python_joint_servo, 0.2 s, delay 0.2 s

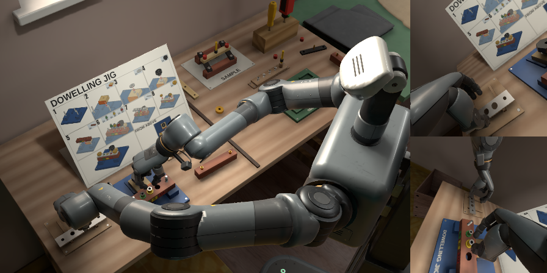R joints 55 17 -59 96 33 -74 41, 553 145 96, 1 0 -100, 79 62 0, 3, tips 17 32 123, 25 60 124, 6 44 65, -13 42 58. L joints 98 67 -126 87 116 -16 -1, 677 322 62, 0 0 -100, -92 40 0, 47, tips 17 -15 124, 26 -78 125, 6 -78 125, -13 -40 66. Torso joints 656. Base. Camera 56 770 1226, 29 -58 -76, -89 -46 1
right.servo_j([0.955, 0.294, -1.034, 1.679, 0.569, -1.283, 0.715])
right.gripper.move(0.003)
right.move_thumb(0.017, 0.032, 0.123)
right.move_index(0.025, 0.060, 0.124)
right.move_middle(0.006, 0.044, 0.065)
right.move_ring(-0.013, 0.042, 0.058)
left.servo_j([1.712, 1.169, -2.195, 1.515, 2.033, -0.271, -0.013])
left.gripper.move(0.047)
left.move_thumb(0.017, -0.015, 0.124)
left.move_index(0.026, -0.078, 0.125)
left.move_middle(0.006, -0.078, 0.125)
left.move_ring(-0.013, -0.040, 0.066)
torso.move(0.656)
base.move(0.000, 0.000, 0.000)

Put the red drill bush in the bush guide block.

right.servo_j([0.864, 0.451, -0.953, 1.848, 0.566, -1.359, 0.742])
right.gripper.move(0.017)
right.move_thumb(0.017, 0.023, 0.124)
right.move_index(0.026, 0.069, 0.125)
right.move_middle(0.006, 0.044, 0.074)
right.move_ring(-0.013, 0.040, 0.066)
left.move_ring(-0.013, -0.041, 0.066)
